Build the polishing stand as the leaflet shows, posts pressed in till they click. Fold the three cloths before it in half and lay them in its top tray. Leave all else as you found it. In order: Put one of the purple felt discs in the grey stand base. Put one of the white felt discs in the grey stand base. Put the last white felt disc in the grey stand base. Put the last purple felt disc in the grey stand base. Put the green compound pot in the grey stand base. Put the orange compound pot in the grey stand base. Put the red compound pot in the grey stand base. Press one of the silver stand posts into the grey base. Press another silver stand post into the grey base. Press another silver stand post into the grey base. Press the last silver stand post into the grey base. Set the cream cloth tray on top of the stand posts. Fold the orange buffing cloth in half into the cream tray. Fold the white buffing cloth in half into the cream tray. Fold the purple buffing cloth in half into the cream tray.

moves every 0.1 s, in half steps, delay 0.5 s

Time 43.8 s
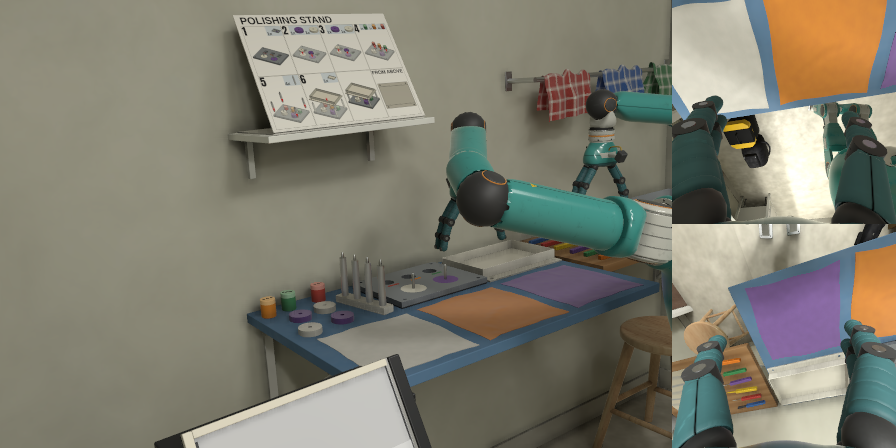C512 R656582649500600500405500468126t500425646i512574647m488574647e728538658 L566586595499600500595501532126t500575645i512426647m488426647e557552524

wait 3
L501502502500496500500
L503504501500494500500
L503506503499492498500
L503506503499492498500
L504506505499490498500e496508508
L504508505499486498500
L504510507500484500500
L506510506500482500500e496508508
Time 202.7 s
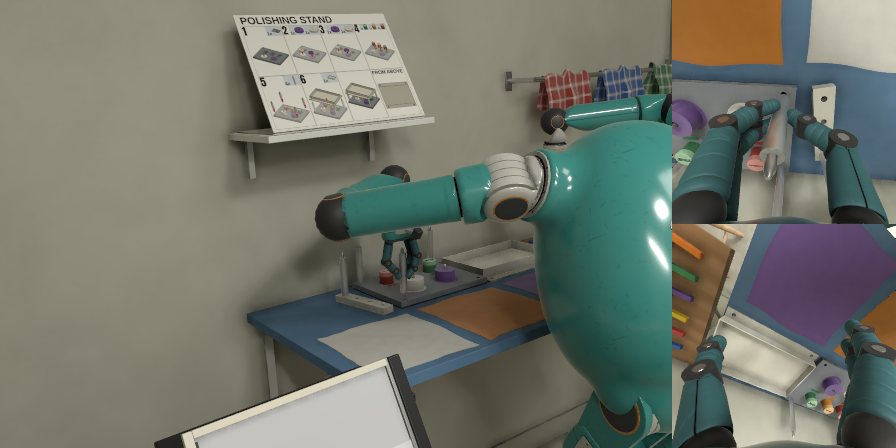C512 R639593682500600500459500409126t500425646i512574647m488574647e712531667 L529615638502600508415505448005t500510645i512488646m488488646e494564568

L500506500
L500508500
L500508500
L500508500
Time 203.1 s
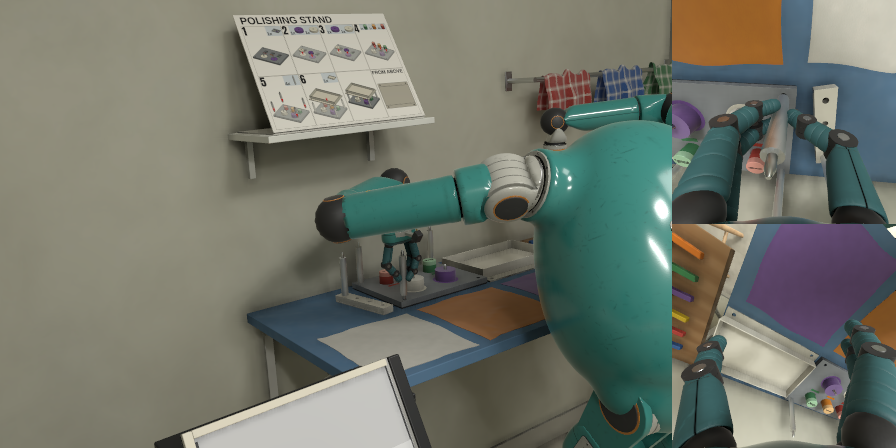C512 R639593682500600500459500409126t500425646i512574647m488574647e712531667 L529617638502600509415506448005t500510645i512488646m488488646e494565567

L500506500
L500506500
L500506500
hold
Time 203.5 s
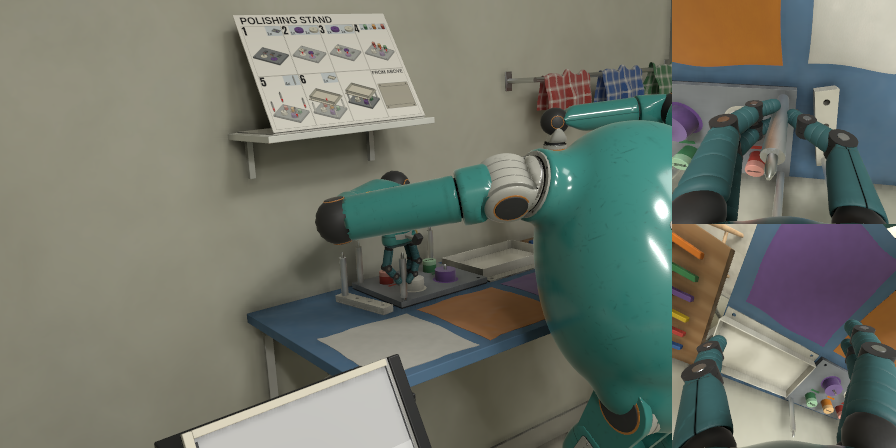C512 R639593682500600500459500409126t500425646i512574647m488574647e712531667 L529619638502600508415506448005t500510645i512488646m488488646e494566567

L500500500
hold
hold
hold
hold
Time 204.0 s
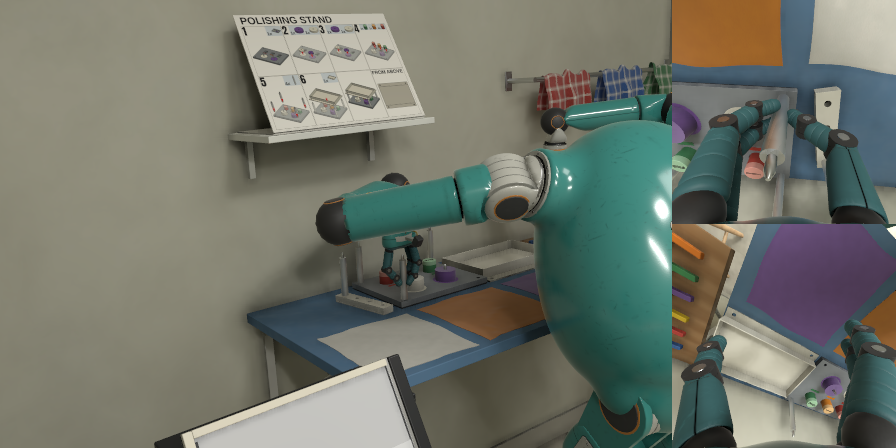C512 R639593682500600500459500409126t500425646i512574647m488574647e712531667 L529620638502600509415506448005t500510645i512488646m488488646e494566567

hold
L500502500
L500508500
L500512500
L500514500
hold
L499516498
hold
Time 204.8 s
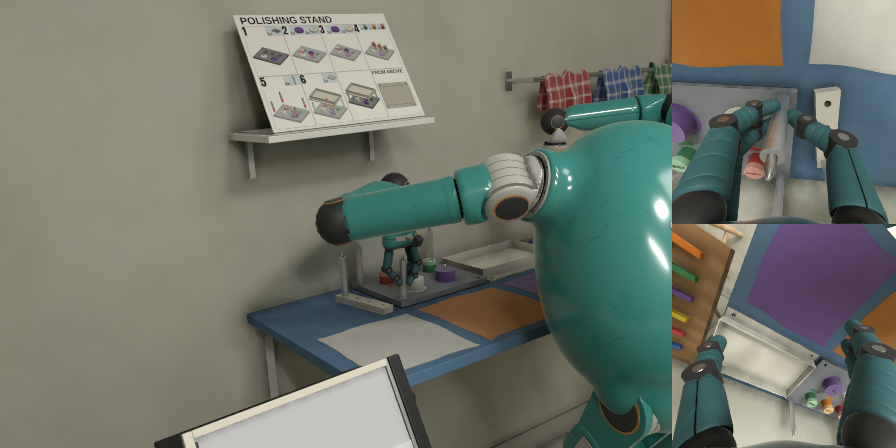C512 R639593682500600500459500409126t500425646i512574647m488574647e712531667 L529620638502600509415506448005t500510645i512488646m488488646e494566567

hold
L499516498
hold
hold
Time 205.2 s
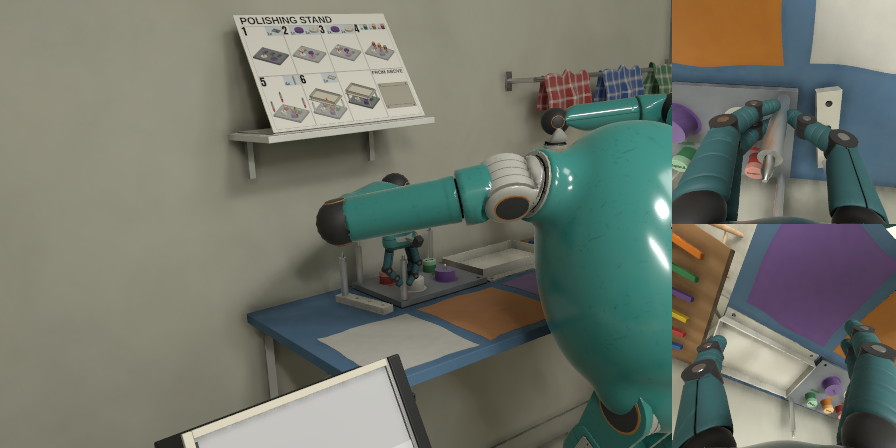C512 R639593682500600500459500409126t500425646i512574647m488574647e712531667 L529620638502600509415506448005t500510644i512488646m488488646e494566567

hold
hold
Lt500477488m500522489
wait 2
L499510498
L499504498
L500498500
L500494500
L500494500
hold
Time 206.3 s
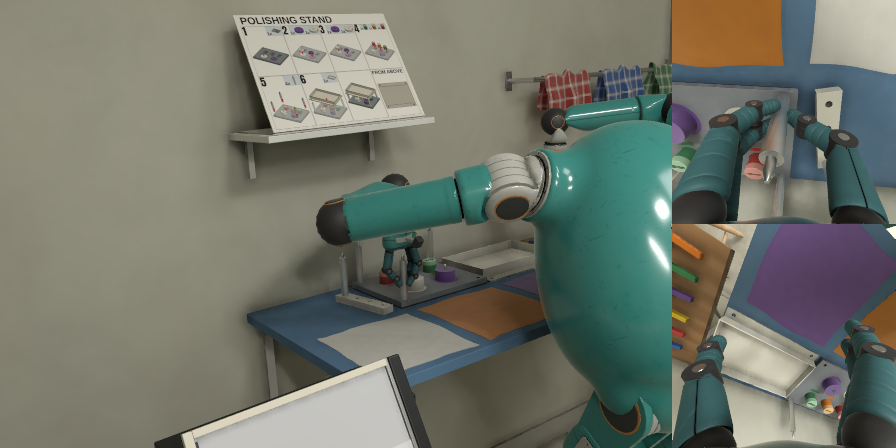C512 R639593682500600500459500409126t500425646i512574647m488574647e712531667 L529620638502600509415507448005t500510644i512488646m488488646e494567567

hold
hold
L500500500
hold
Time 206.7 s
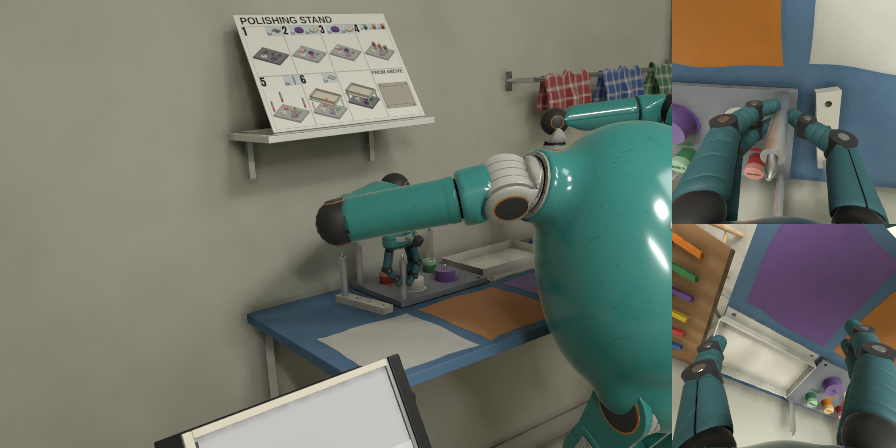C512 R639593682500600500459500409126t500425646i512574647m488574647e712531667 L529620638502600508415506448005t500511645i512488646m488488646e494566567

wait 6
L500500500t500482491i500515493m500516492
Lt500495498i500505498m500505498
Lt500501500i500499500m500499500
Lt500502500i500498500m500498500
Lt500503500i500497500m500497500
Lt500505500i500496500m500496500
Lt500515500i500486500m500486500
Lt500513500i500484499
Li500490500m500492500
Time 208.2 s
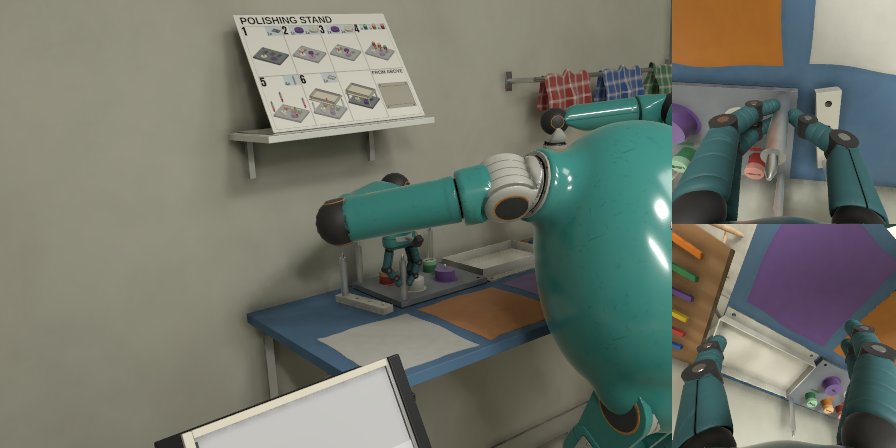C512 R639593682500600500459500409126t500425646i512574647m488574647e712531667 L529620638502600508415506448009t500513645i512487647m488486646e494566567

Li500497500
hold
hold
L496496506
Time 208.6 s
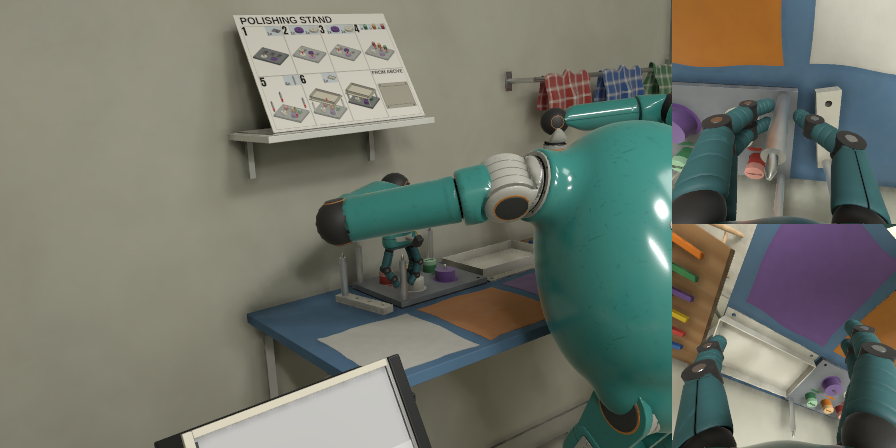C512 R639593682500600500459500409126t500425646i512574647m488574647e712531667 L529620638502600508415506448027t500522645i512479647m488478646e494566567

L491492511
L487490519
L482490527
L476490536
L473490539
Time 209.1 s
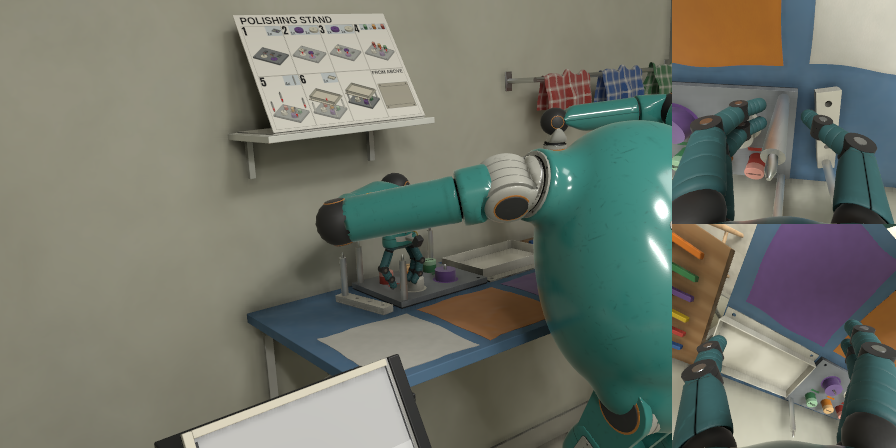C512 R639593682500600500459500409126t500425646i512574647m488574647e712531667 L529620638502600508415506448038t500528645i512473646m488473646e494566567

L464492531498500501500
L457494517499500503500
L453498499499500503500
L451502487499500504500
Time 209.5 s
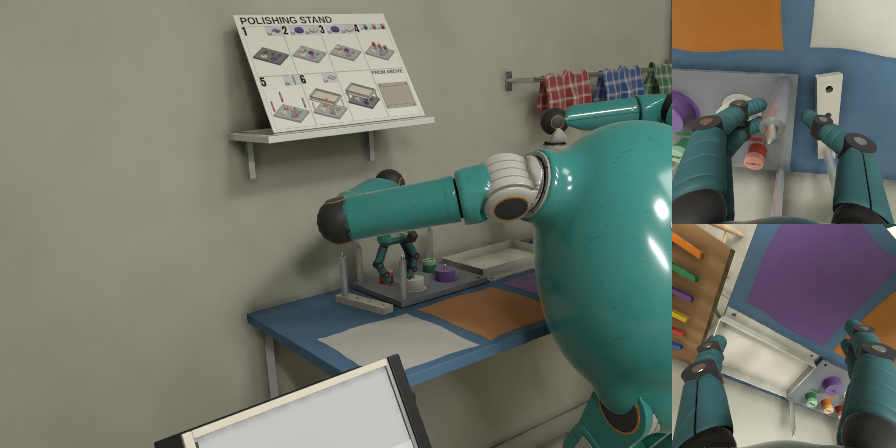C512 R639593682500600500459500409126t500425646i512574647m488574647e712531667 L525618643502600508415506448038t500528645i512473646m488473646e495566570

L451504481498500505500
L449504481
L450504483499500503500
L451504487499500504500
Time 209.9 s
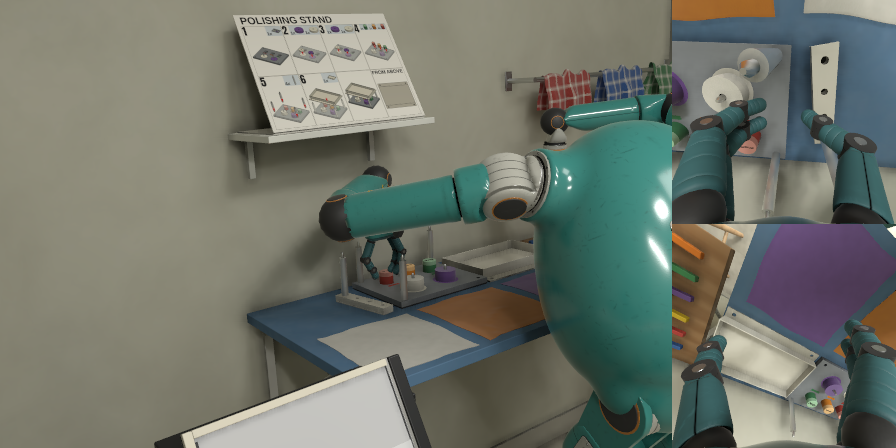C512 R639593682500600500459500409126t500425646i512574647m488574647e712531667 L517616649502600507415505448038t500528645i512473646m488473646e496566574

L454504503
L458506520499500503500
L467506534
L475506538
